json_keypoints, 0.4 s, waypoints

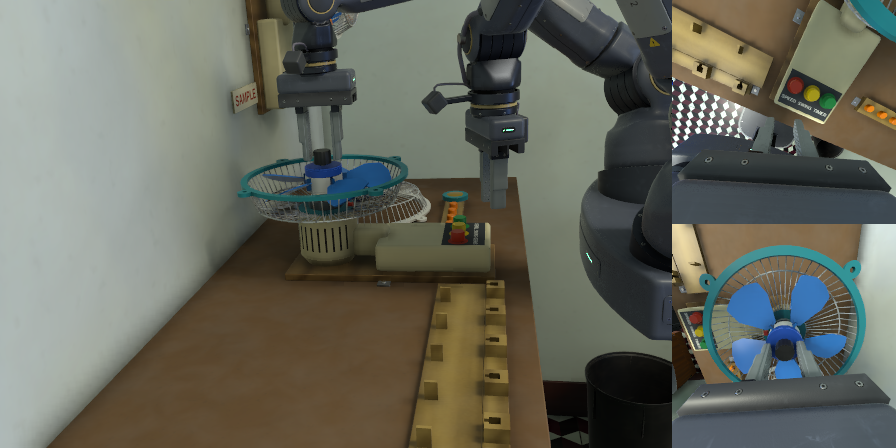R 567 19 187, 0 0 -100, 100 1 0, 36. L 311 49 121, 0 0 -100, 34 -94 0, 28. Base. Camera 311 1009 407, 23 -92 -31, -97 -21 -8
{"right": {"points": [566.7, 18.8, 306.9, 538.7, 18.2, 186.9, 594.4, 18.8, 186.9]}, "left": {"points": [310.8, 49.3, 241.3, 319.5, 27.0, 121.3, 303.2, 71.9, 121.3]}, "base": [0.0, 0.0, 0.000]}

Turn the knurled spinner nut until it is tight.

{"right": {"points": [567.1, 18.6, 306.6, 549.6, -3.1, 186.6, 584.8, 39.9, 186.5]}, "left": {"points": [311.0, 49.2, 241.0, 319.7, 27.1, 121.0, 303.3, 71.9, 121.0]}, "base": [0.0, 0.2, 0.000]}
